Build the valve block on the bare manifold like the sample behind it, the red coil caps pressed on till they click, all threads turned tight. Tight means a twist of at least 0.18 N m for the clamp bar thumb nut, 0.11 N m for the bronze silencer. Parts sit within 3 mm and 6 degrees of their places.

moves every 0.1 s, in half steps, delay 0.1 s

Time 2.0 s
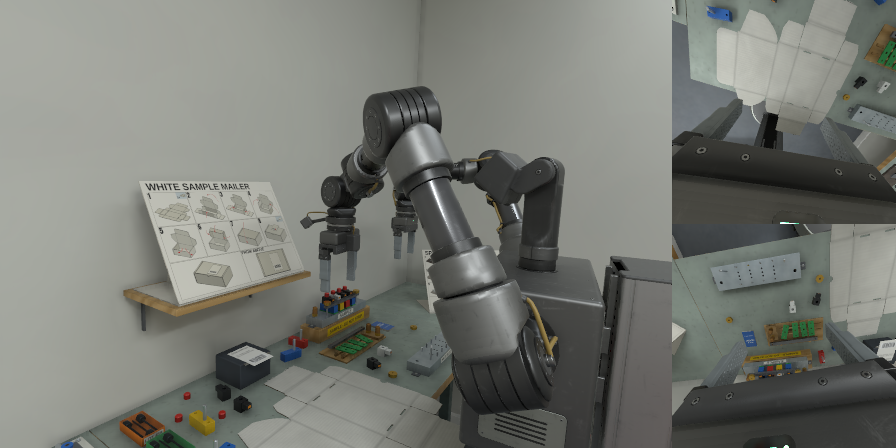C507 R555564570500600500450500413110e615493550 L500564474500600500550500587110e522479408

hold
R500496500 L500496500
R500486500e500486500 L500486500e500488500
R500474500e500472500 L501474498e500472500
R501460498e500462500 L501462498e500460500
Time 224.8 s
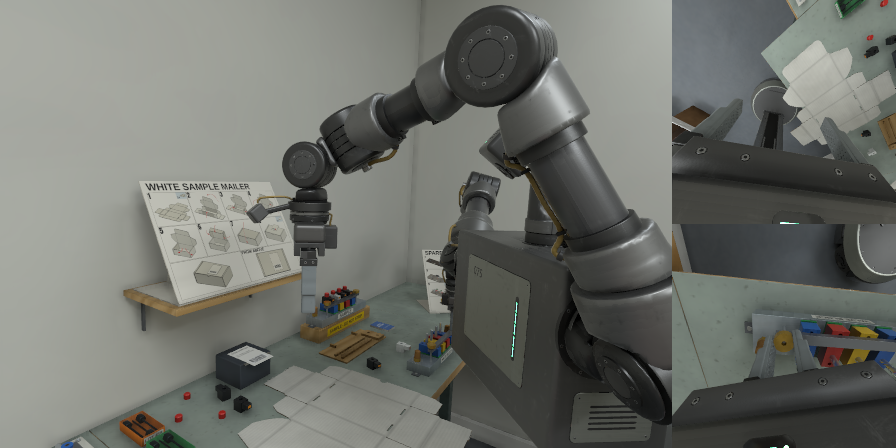C507 R606634591500600500462500408024e612508561 L487551407500600500492500600110e542466365

hold
R500500500500502500500
hold
hold
R500500500500520500500
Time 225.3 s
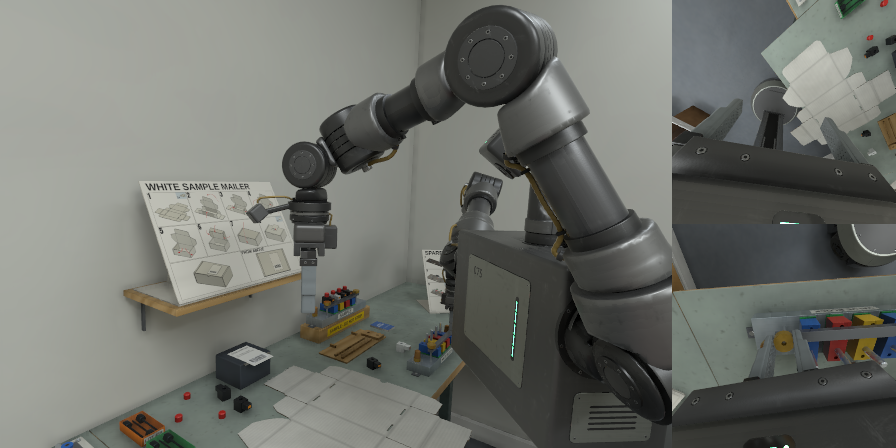C507 R606634591500600500456500410024e613508561 L487551407500600500492500600110e542466365

R500500500500542500500
R500500500500554500500
R500500500500554500500
R500500500500536500500
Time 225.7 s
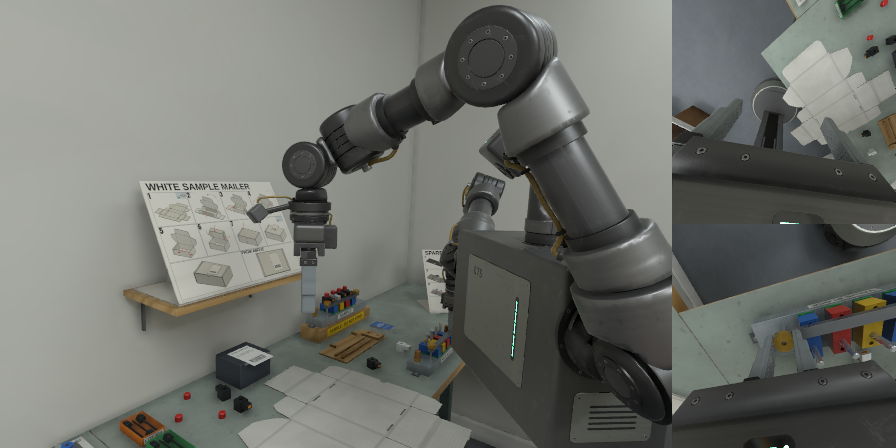C507 R606634591500600500432500426024e615509560 L487551407500600500492500600110e542466365

hold
hold
hold
R500500500500522500500
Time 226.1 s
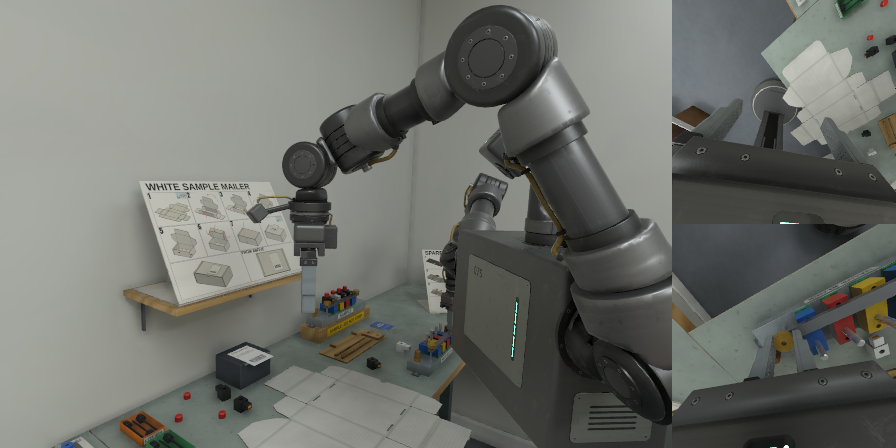C507 R606634591500600500425500434024e616509560 L487551407500600500492500600110e542466365

R500500500500542500500
R500500500500554500500
R500500500500554500500
R500500500500536500500
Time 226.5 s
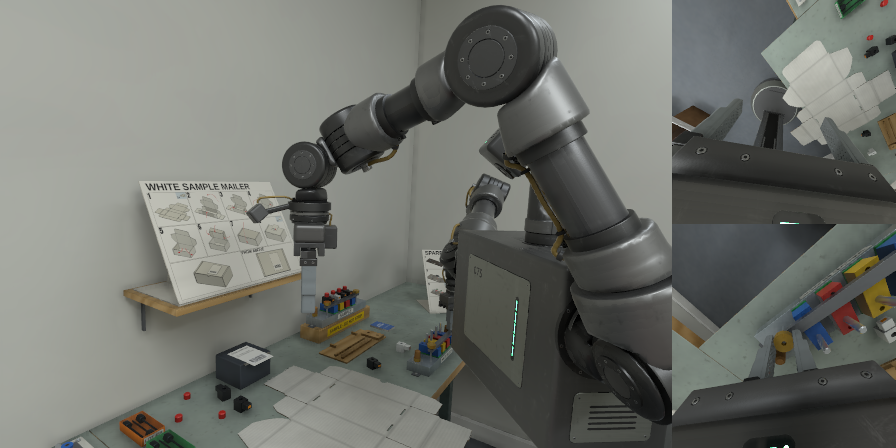C507 R606634591500600500409500459024e619510559 L487551407500600500492500600110e542466365

hold
hold
hold
R500500500500500500512
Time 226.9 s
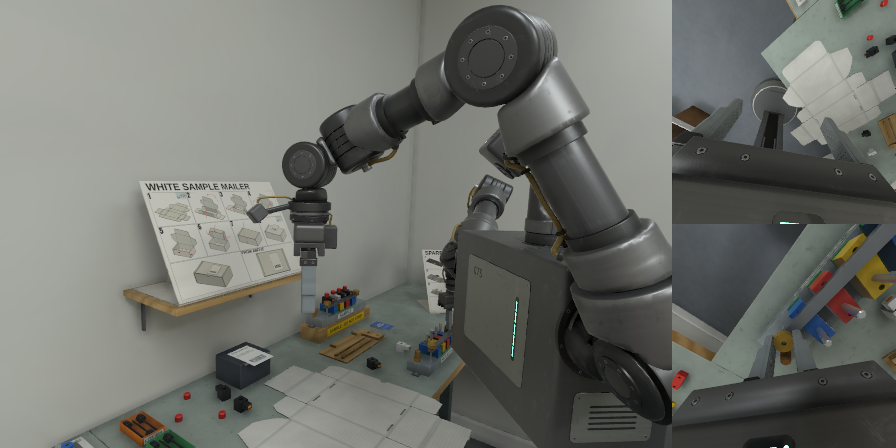C507 R606634591500600500405500468024e619511559 L487551407500600500492500600110e542466365

hold
hold
hold
R499500497500478500500
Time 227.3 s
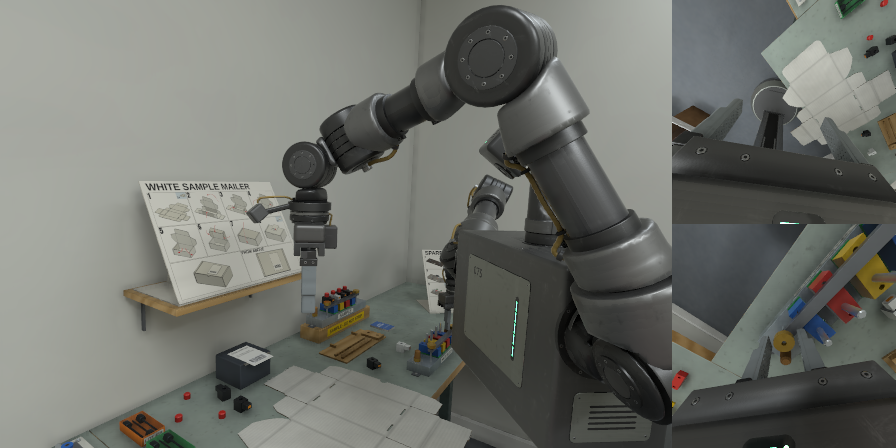C507 R606634591500600500405500468036e619511559 L487551407500600500492500600110e542466365

R501498498500436500500
R500498500500402500500
R500500500500390500500
R498500499500390500500
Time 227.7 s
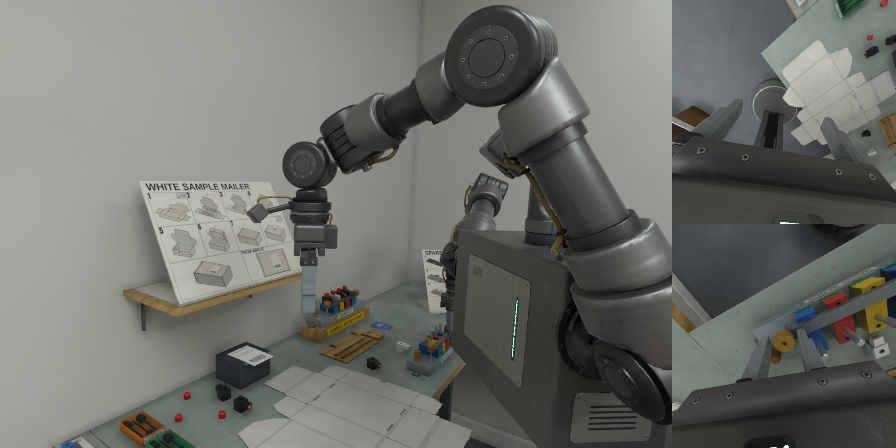C507 R606634591500600500440500420036e614509560 L487551407500600500492500600110e542466365

R501500498500392500500
R501500498500392500500
R500500500500390500500
R500498500500390500500
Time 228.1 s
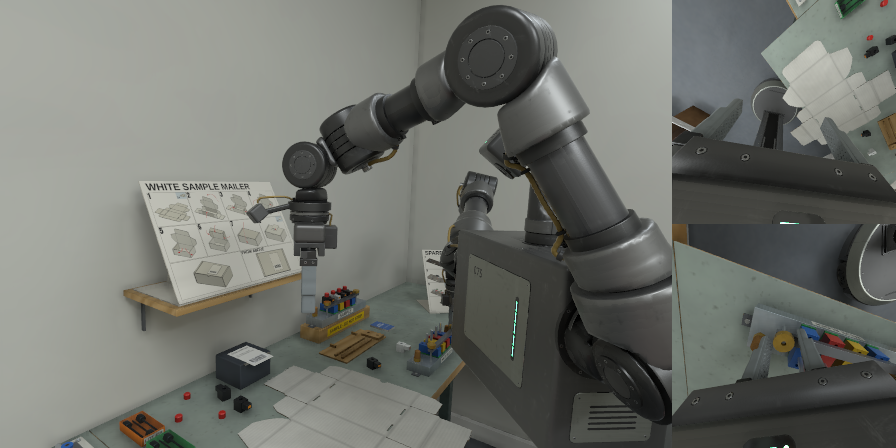C507 R606634590500600500514500401036e608507562 L487551407500600500492500600110e542466365

R500500500499390502500
R501500498499390502500
R500500500502390501500
R500500500502392501500
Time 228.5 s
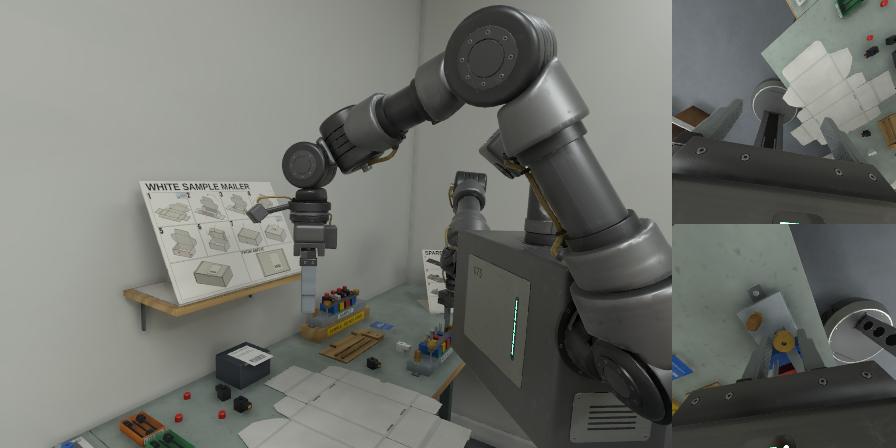C507 R606634590500600500581500441036e601506564 L487551407500600500492500600110e542466365

R500500500500392500500
R500498500500414500478
R501500498500456500500
R501500498500488500500
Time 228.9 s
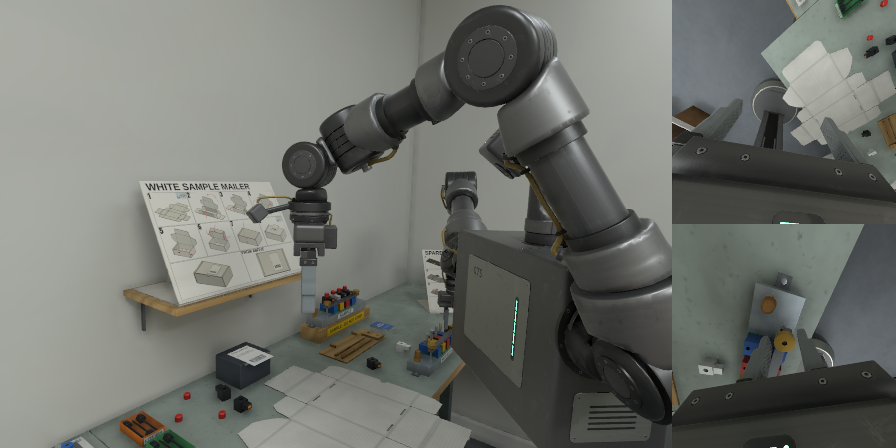C507 R606634590500600500600500495026e596506565 L487551407500600500492500600110e542466365

hold
hold
hold
R500500500500526500500
R500500500500572500500
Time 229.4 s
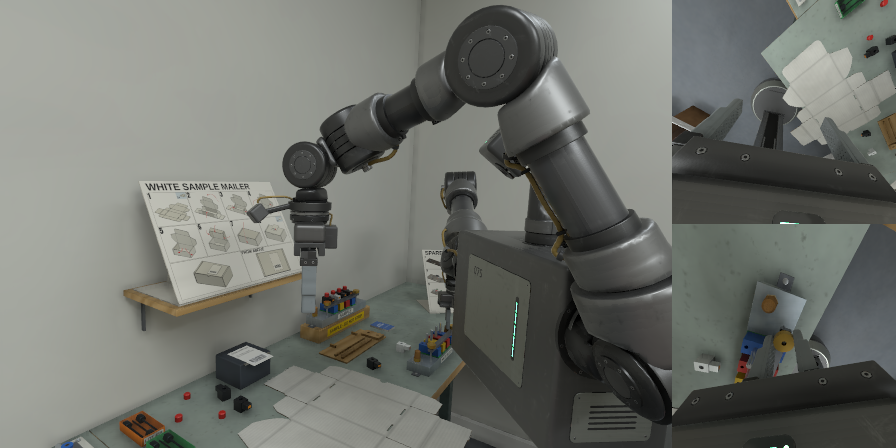C507 R606634590500600500600500494026e596506565 L487551407500600500492500600110e542466365

R500500500500608500500
R500500500500622500500
R500500500500624500500
R500500500500620500500
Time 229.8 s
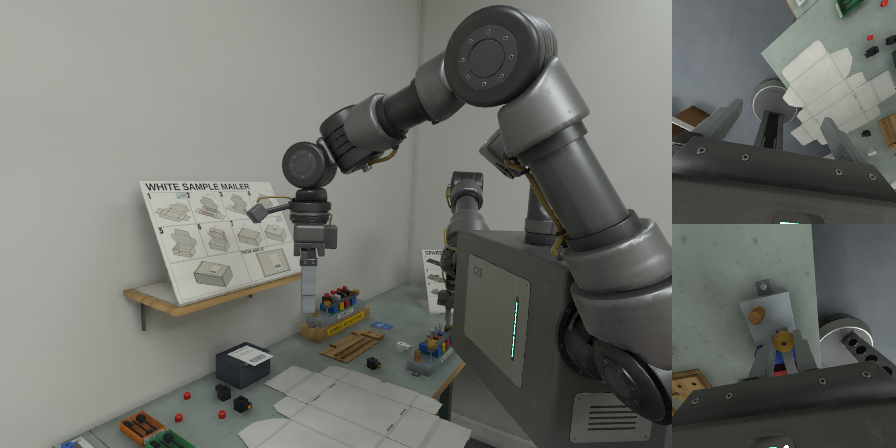C507 R606634590500600499569500428024e603506563 L487551407500600500492500600110e542466365

R500500500500622500500
R500500500500624500500
R500500500500610500500
R500500500500586500500
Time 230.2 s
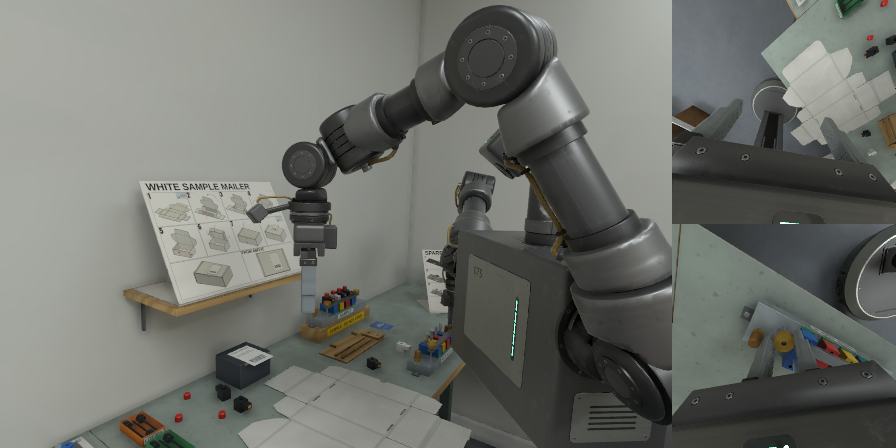C507 R606634591500600500491500400026e611507561 L487551407500600500492500600110e542466365

R500500500500556500500
hold
R500500500500508500500
hold
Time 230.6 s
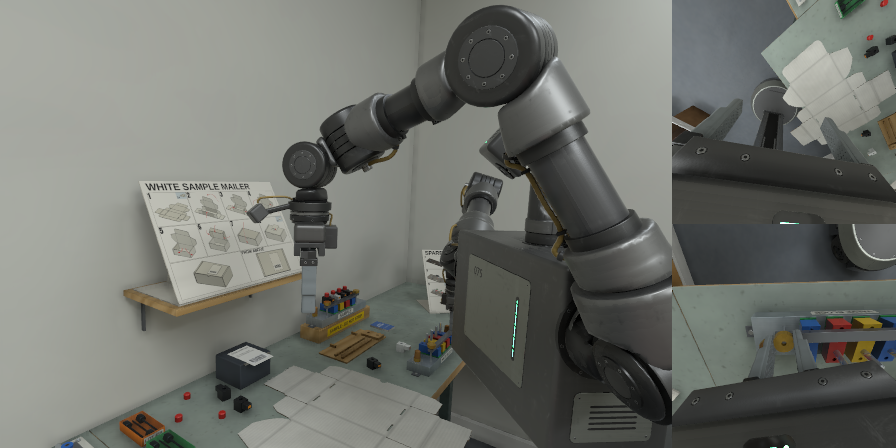C507 R606634591500600500460500408025e613508561 L487551407500600500492500600110e542466365

hold
R500500500500504500510
R500500500500504500509
hold
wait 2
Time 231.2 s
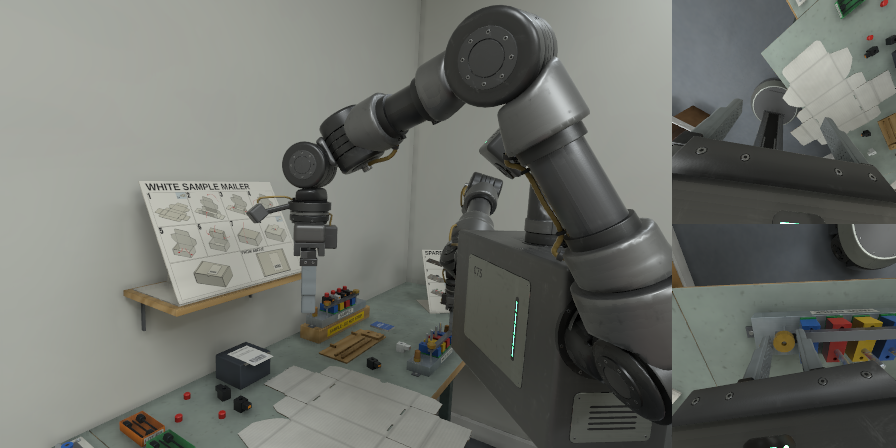C507 R606634591500600500459500409034e613508561 L487551407500600500492500600110e542466365

R501498498500500500500
R501488498
R498470499
R499458493
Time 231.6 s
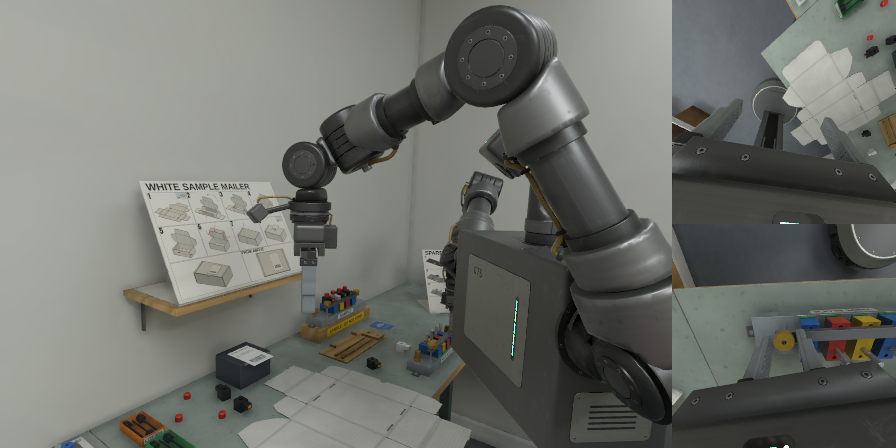C507 R606631590500600500458500409034e613506560 L487551407500600500492500600110e542466365

R500458480
R500472454500500500505
R497490427
R496512418
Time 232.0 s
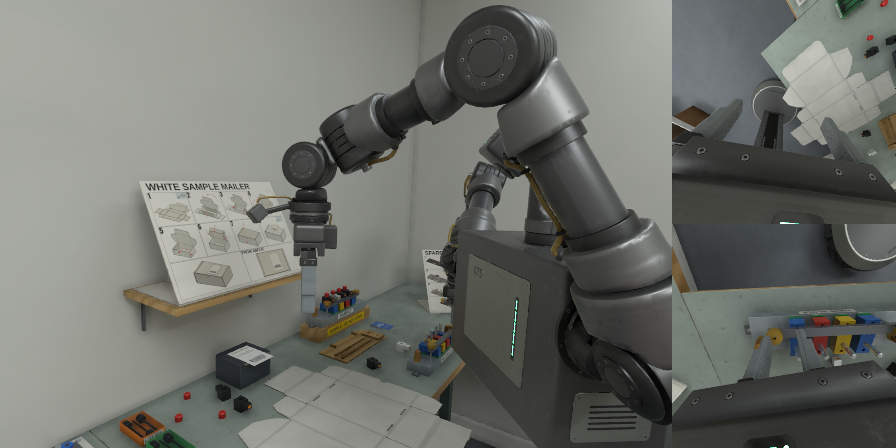C507 R605626582500600500459500409039e615499555 L487551407500600500492500600110e542466365

R499534428
R497542451
R498536475
R500522491
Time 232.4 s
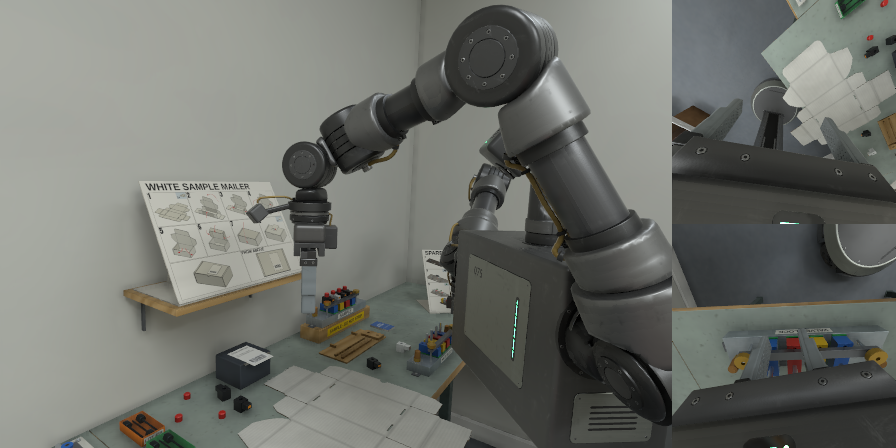C507 R605633571500600500458500409039e617503556 L487551407500600500492500600110e542466365

R501510498
hold
hold
hold
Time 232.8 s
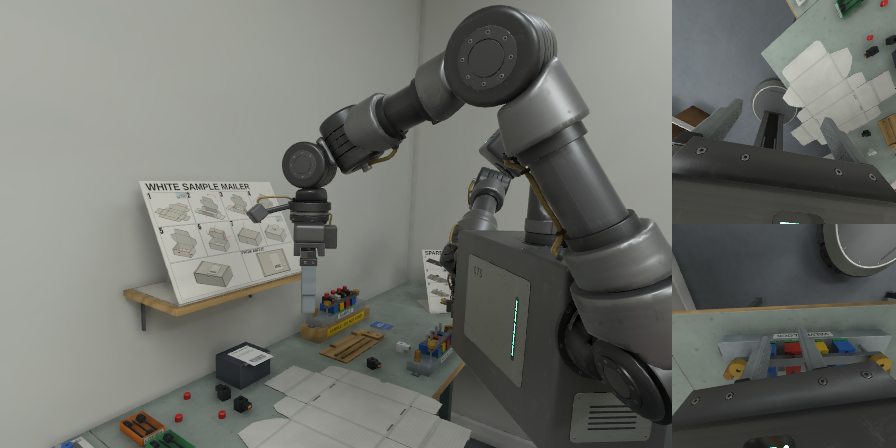C507 R605634570500600500458500409039e617504556 L487551407500600500492500600110e542466365

hold
R500492500e495492502 L500492500e500492500
R500478500e495478502 L500478500e500478500
R501462498e497464501 L501464498e500464500
R501452498e501454498 L501452498e502456501
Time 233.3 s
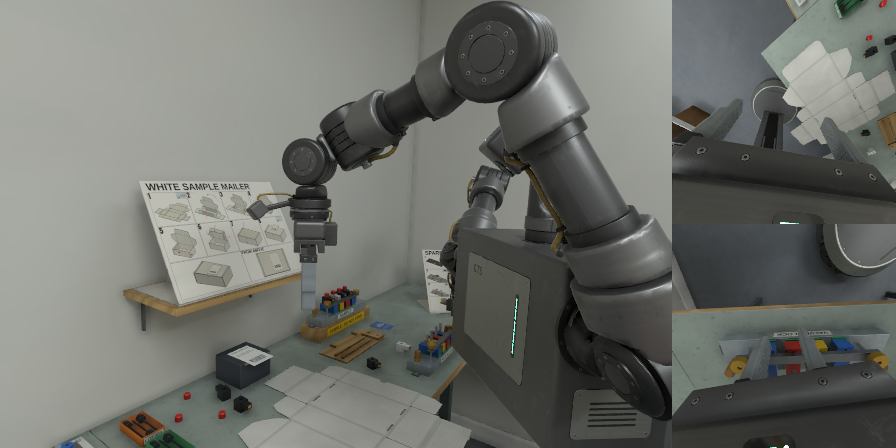C507 R605631571500600500458500409039e617500556 L487548407500600500492500600110e543462365

R500444500e500448496 L501444498e504454500
R500450500e500452496 L500450500e502456501
R500458500e500458500 L500458500e500458500
R498462499e501462503 L500462500e498458499
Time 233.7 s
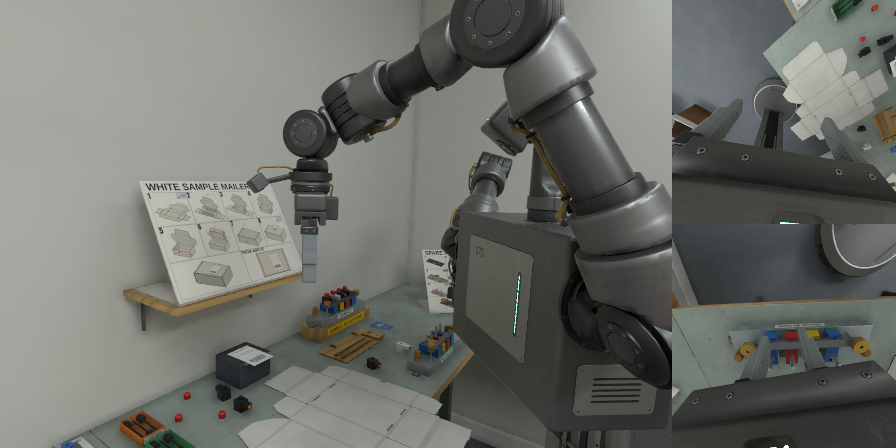C507 R605620570500600500458500409039e617489556 L487538407500600500492500600110e543453365

R500458500e500458500 L500458500e500458500
R501458498e500460500 L500460500e500458500
R501456498e500458500 L501458498e500458500
R500458500e500458500 L501458498e500458500
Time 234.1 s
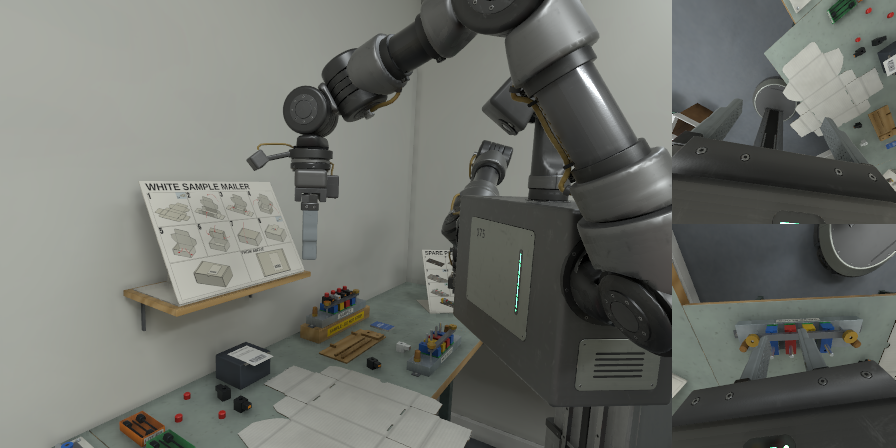C507 R605611570500600500458500409039e617480556 L487529407500600500492500600110e543444365

R500460500e499462502 L500460500e498458499
R500470500e501470507 L500470500e494460499
R500486500 L500486500e494476499
L500496500
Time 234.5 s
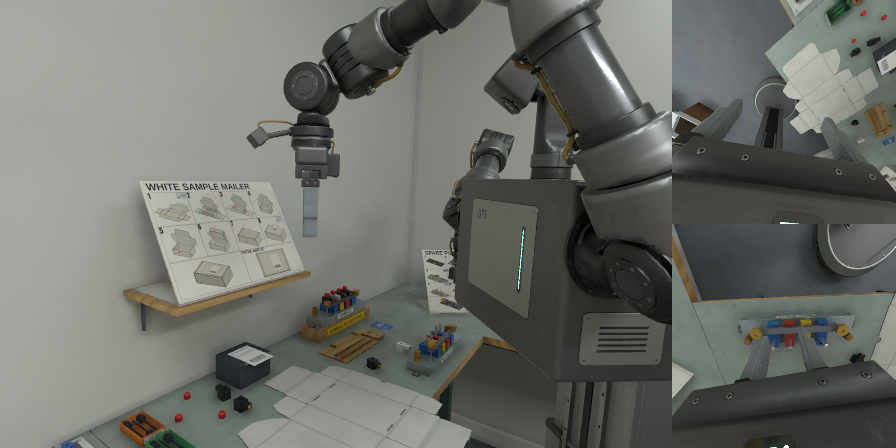C507 R605604570500600500458500409039e617474557 L487522407500600500492500600110e542436365

hold
hold
hold
R497500497500490500500
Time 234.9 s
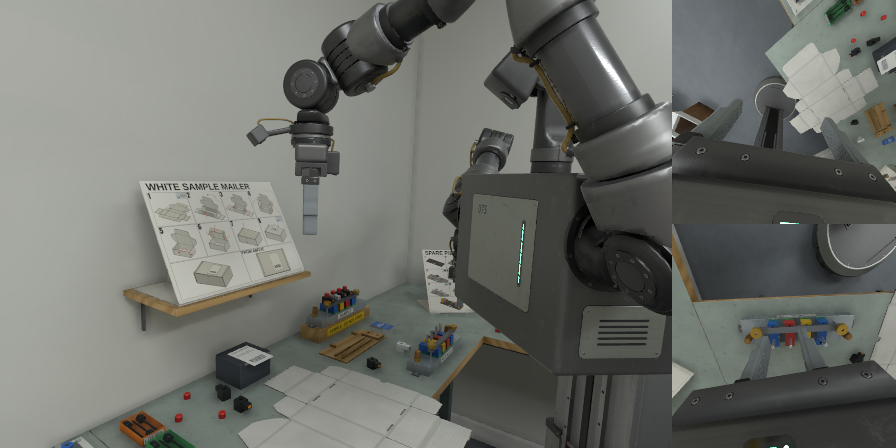C507 R605604571500600500458500409039e617474557 L487522407500600500492500600110e542436365

R493502495500480500500
R490504493500474500500
R491506492500470500500
R484510487500448500500
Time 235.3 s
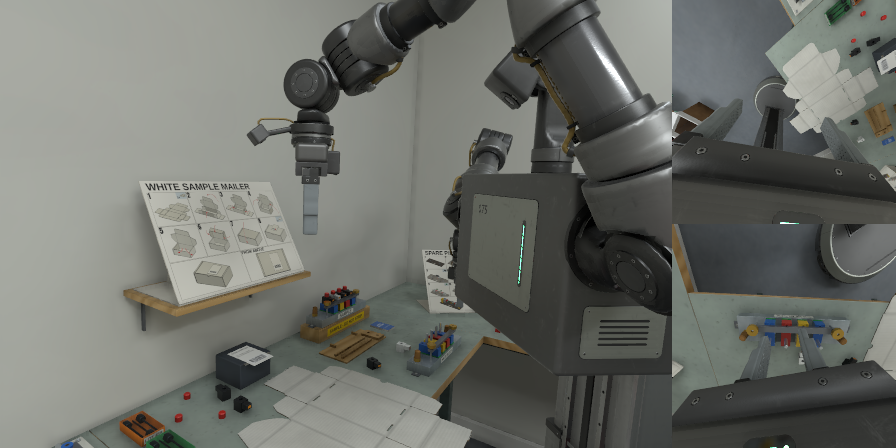C507 R603605569500600500472500404039e615475558 L487522407500600500492500600110e542436365

R476514481500426500500
R471518477500412500500
R470518474500408500500
R469518476500406500500
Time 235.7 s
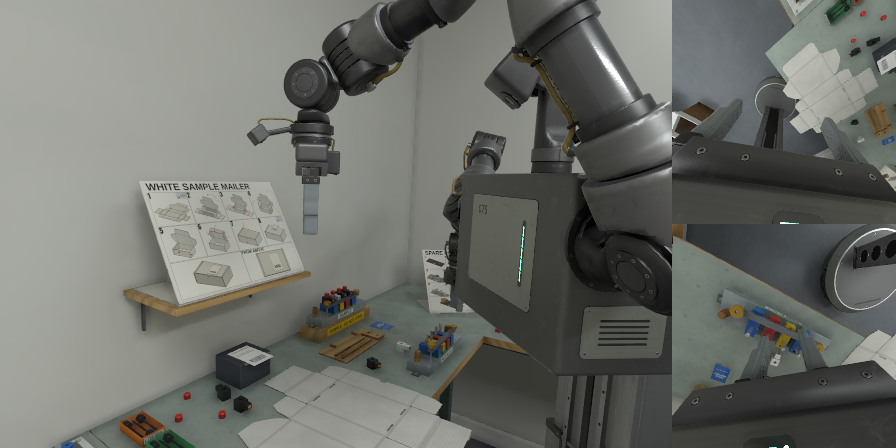C507 R598608565500600500525500403039e610478561 L487522407500600500492500600110e542436365

R469518476500406500500e481520518
R469518476502406501500
R469518476502404501500
R469520476500404500500
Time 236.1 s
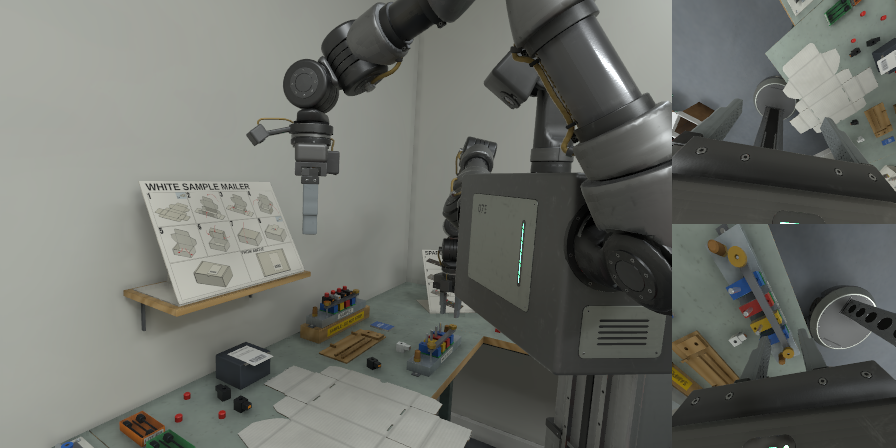C507 R592612560500600500581500441039e606482565 L487522407500600500492500600110e542436365

R469520476500406500500
R469518476500406500500
R470518474500404500500e480528515
R472518475500406500500e480530515
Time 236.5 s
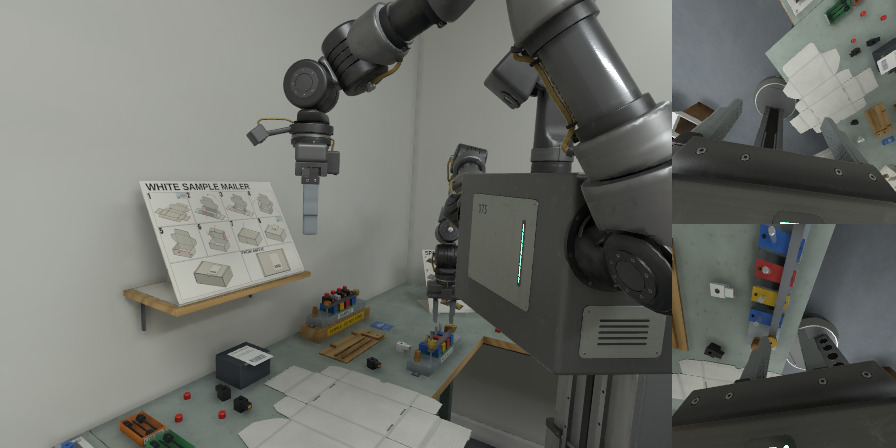C507 R585616555500600500600500506039e600488569 L487522407500600500492500600110e542436365

R469520476500408500500e478532516
R471524477500408500500
R472528479500416500500
R479528484500438500500
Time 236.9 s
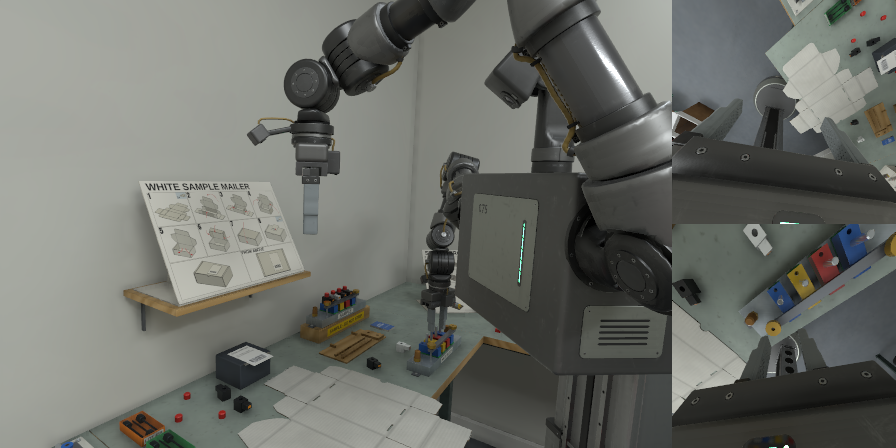C507 R579621551500600500574500567039e595495573 L487522407500600500492500600110e542436365

R487526490500462500500
R495516496
R499506497500496500500
hold
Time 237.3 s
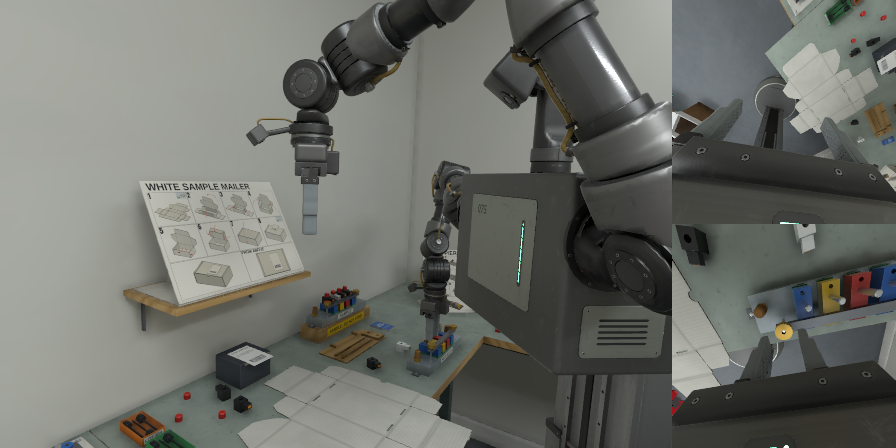C507 R577626549500600500556500583039e591499574 L487522407500600500492500600110e542436365

hold
hold
R500516500499500502500
R500532500
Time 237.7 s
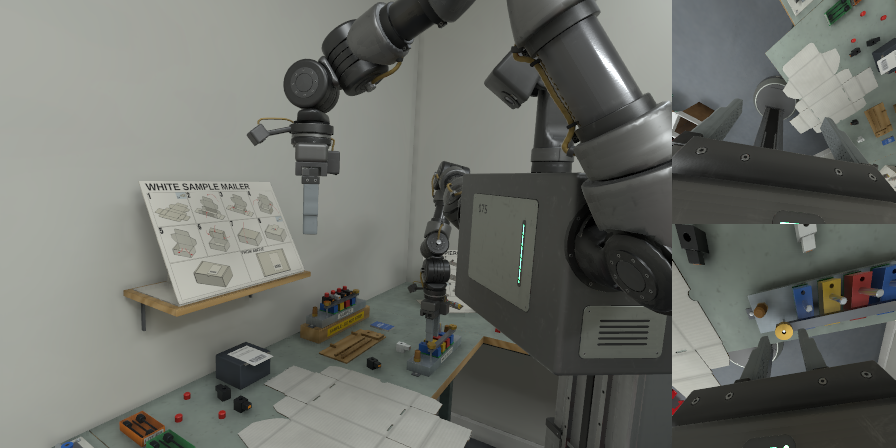C507 R577626549500600500556500583039e591500575 L487522407500600500492500600110e542436365

R501536503
R500532500
R500518500
R500506500
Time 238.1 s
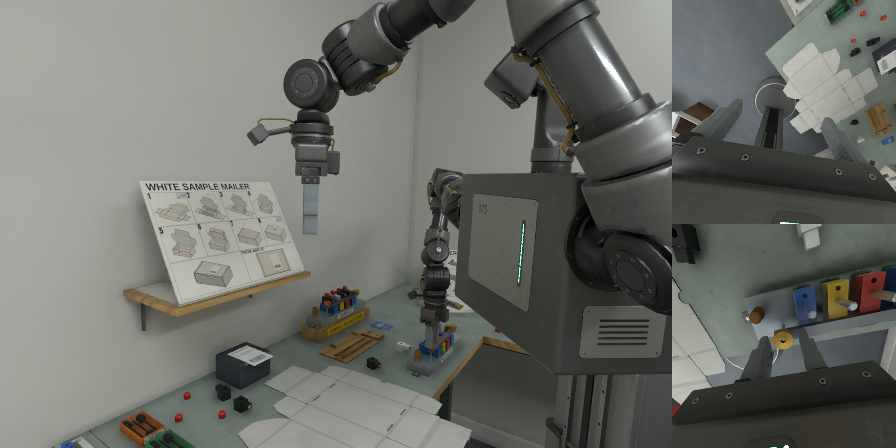C507 R577633549500600500556500583039e586506576 L487522407500600500492500600110e542436365

hold
hold
R501500498500500500479
hold
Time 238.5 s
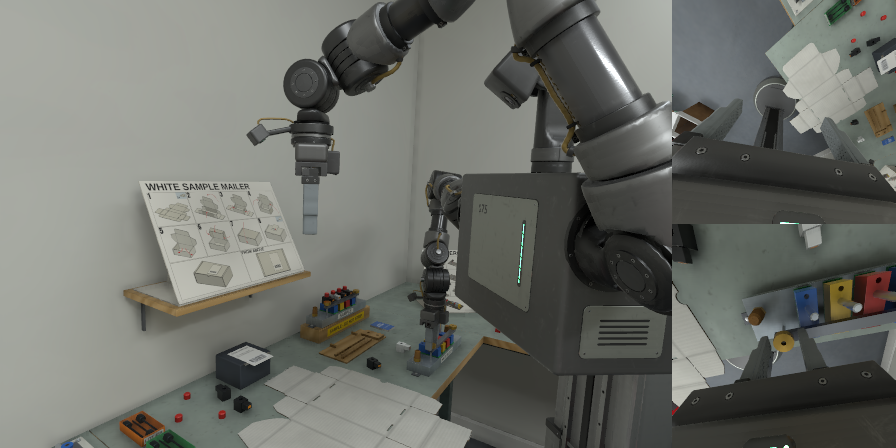C507 R577633549500600500556500583039e586506576 L487522407500600500492500600110e542436365

hold
R500498500
hold
hold
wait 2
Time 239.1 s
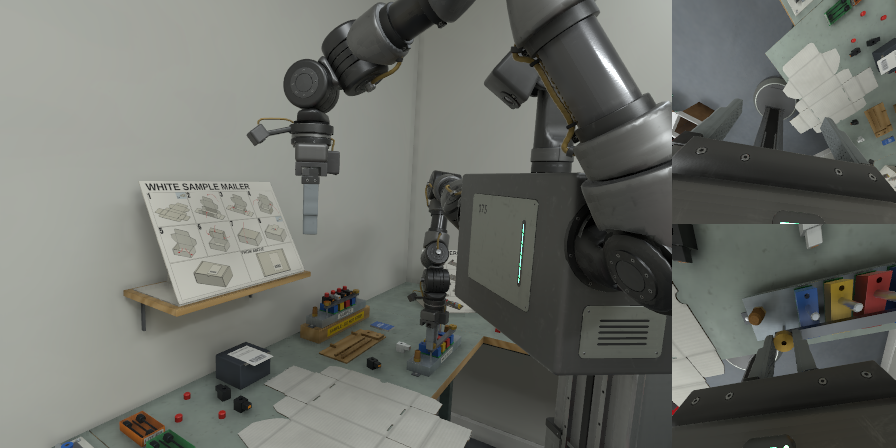C507 R577634549500600500556500583024e586506576 L487522407500600500492500600110e542436365

hold
R500496500
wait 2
R500496500500544500500
R500496500500586500500e507498499
R500496500500606500500
R500496500500606500500
